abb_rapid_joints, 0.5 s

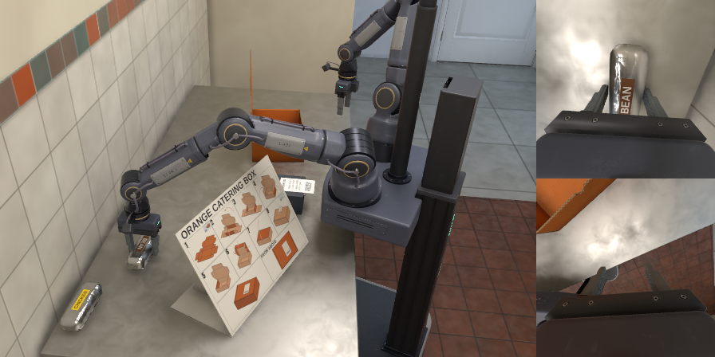R joints 19 3 -9 130 -27 41 -7, 279 -348 162, 0 0 -100, 0 -100 0, 70. L joints 26 66 -27 44 9 62 69, 553 545 21, -1 0 -100, 96 29 -1, 62. Torso joints 557. Base. Camera -285 1430 1046, 37 -75 -55, -89 -45 2
T_ROB_R: MoveAbsJ [18.8,2.9,-8.6,130.4,-27.2,40.5,-7.4], vmax, fine, tool0;
T_ROB_R: g_MoveTo 69.8;
T_ROB_L: MoveAbsJ [25.5,65.5,-27.0,43.5,8.8,62.0,68.6], vmax, fine, tool0;
T_ROB_L: g_MoveTo 62.1;
Set_torso [556.6];
Set_base [0.0,0.0,0.0];

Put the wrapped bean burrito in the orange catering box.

T_ROB_L: MoveAbsJ [25.5,65.4,-27.0,43.9,8.7,61.5,68.5], vmax, fine, tool0;
T_ROB_L: g_MoveTo 53.2;
Set_base [0.1,0.2,0.0];
